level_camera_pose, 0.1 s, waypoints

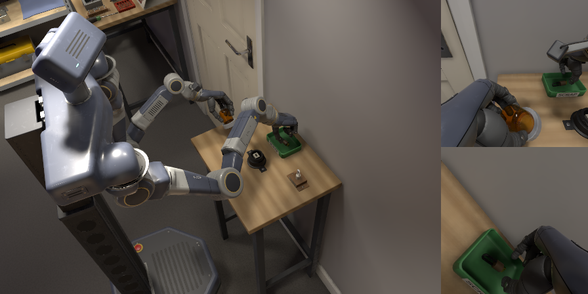R 128 1145 986, 13 97 -20, 83 0 56, 18, tips 15 23 124, 15 70 125, 6 43 72, -10 40 63, -22 40 56. L -94 1097 1073, 39 81 -45, -75 0 -66, 33, tips 15 -22 124, 21 -71 126, 4 -69 126, -13 -63 121, -28 -65 109. Base. Camera 1197, -8 76 64, 99 10 0
R532786496513597480583500556018t500500500i500500500m500500500r500500500l500500500 L477774518539581455425500434033t500500500i500500500m500500500r500500500l500500500 B500500500

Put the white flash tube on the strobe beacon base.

R532780493513597480583500555018m500500501r500500502l500500502 L477774518539581456425500434019t504467489i499524492m500512496
